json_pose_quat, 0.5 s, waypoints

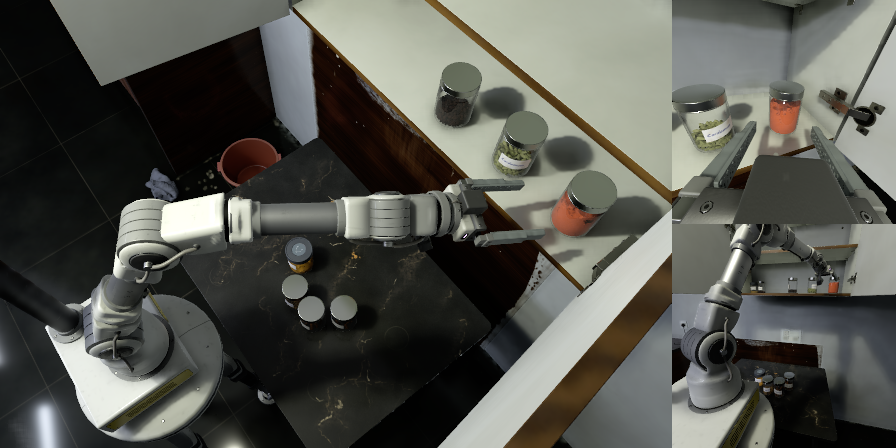R 681 -350 717, 86 -41 -29, -43 -90 0, 80. Camera 199 -512 1494, 26 37 -89, 80 -60 -2
{"arm": {"position": [0.681, -0.350, 0.717], "rotation": [0.132, 0.783, -0.177, 0.582], "gripper": 0.080}}

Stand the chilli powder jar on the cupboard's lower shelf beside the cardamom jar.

{"arm": {"position": [0.632, -0.328, 0.718], "rotation": [0.128, 0.786, -0.179, 0.578]}}
